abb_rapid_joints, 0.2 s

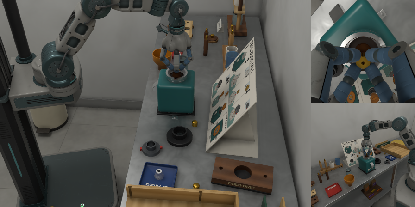R joints 70 -74 31 78 0 71 17, 564 -123 202, 0 0 -100, 98 -22 0, 17, tips 0 -18 155, 18 0 156, 0 18 156, -18 0 156. Torso joints 584. Base. Camera 288 -1358 1057, 11 76 -64, 98 -18 -3
MoveAbsJ [69.7,-74.0,30.7,78.2,0.2,71.1,16.7], vmax, fine, tool0;
g_MoveTo 17.0;
Set_thumb [0.0,-18.0,155.4];
Set_index [18.1,0.0,155.7];
Set_middle [0.0,18.0,156.0];
Set_ring [-17.8,0.0,156.1];
Set_torso [583.6];
Set_base [0.0,0.0,0.0];

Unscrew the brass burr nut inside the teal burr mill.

MoveAbsJ [71.2,-75.5,31.6,76.5,0.1,71.9,-11.1], vmax, fine, tool0;
g_MoveTo 2.2;
Set_thumb [0.0,-2.9,147.4];
Set_index [-6.9,0.0,140.7];
Set_middle [0.0,-7.9,140.0];
Set_ring [8.2,0.0,140.1];
